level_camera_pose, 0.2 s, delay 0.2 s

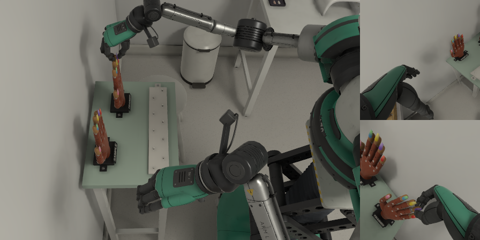R -155 782 796, -12 98 17, -95 -6 -29, 6, tips 15 36 124, 23 57 125, 6 58 125, -10 43 56, -22 42 51. L 31 648 265, 0 100 0, 100 0 -5, 96, tips 15 12 123, 21 -106 124, 4 -106 125, -13 -107 122, -28 -104 102. Base. Camera 1023, 6 82 57, 100 -7 0
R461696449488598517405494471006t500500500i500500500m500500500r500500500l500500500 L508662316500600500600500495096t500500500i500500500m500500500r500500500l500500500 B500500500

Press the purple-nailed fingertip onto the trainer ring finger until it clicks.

R461700449488598517405494471000t500523491i499491497m500485492r500499500
